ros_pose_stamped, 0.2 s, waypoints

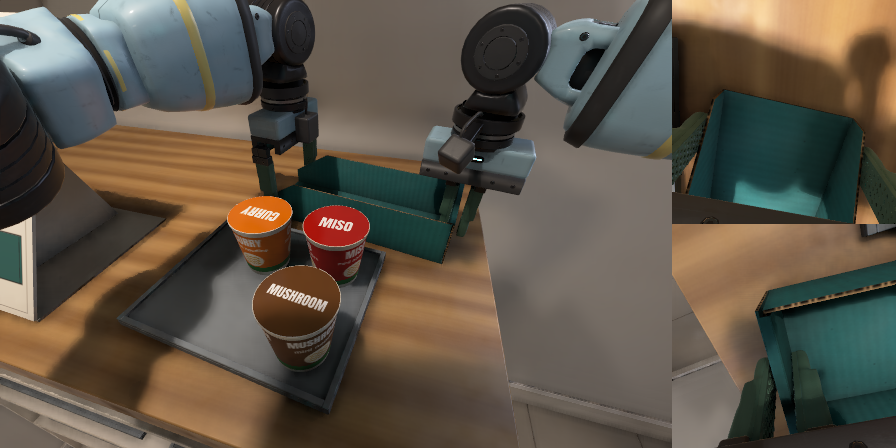R 576 -141 910, 0 1 -100, 37 93 1, 14. L 673 97 914, 0 0 -100, 93 -37 0, 110. Base. Head 3 38. Camera 248 4 1159, 79 4 -62, 5 -100 0
right_pose: {position: {x: 0.5755, y: -0.1407, z: 0.9100}, orientation: {x: -0.190, y: -0.982, z: -0.003, w: 0.001}}
right_gripper: {position: 0.0140}
left_pose: {position: {x: 0.6726, y: 0.0972, z: 0.9143}, orientation: {x: -0.829, y: -0.559, z: 0.000, w: 0.000}}
left_gripper: {position: 0.1100}
base: {forward: 0.0000, left: 0.0000, turn_left: 0.000}
head: {pan: 0.050, tilt: 0.663}

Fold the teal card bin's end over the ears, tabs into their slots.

right_pose: {position: {x: 0.5748, y: -0.1422, z: 0.9146}, orientation: {x: -0.190, y: -0.982, z: -0.003, w: 0.004}}
right_gripper: {position: 0.0266}
left_pose: {position: {x: 0.6679, y: 0.1062, z: 0.9514}, orientation: {x: -0.829, y: -0.559, z: 0.000, w: 0.000}}
base: {forward: 0.0000, left: 0.0001, turn_left: 0.000}
